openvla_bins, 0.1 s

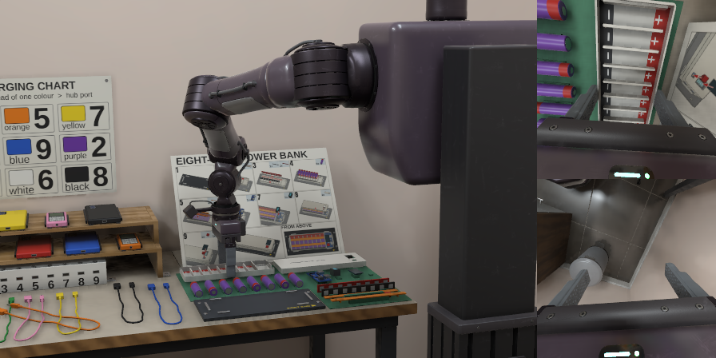R 503 24 2046, 1 98 18, -66 -13 74, 110. L -99 210 1926, 1 98 18, -26 -17 95, 79. Base. Camera 576, -1 -98 -18

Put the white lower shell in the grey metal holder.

128 128 128 128 128 128 255 128 125 127 128 128 128 158 128 128 128
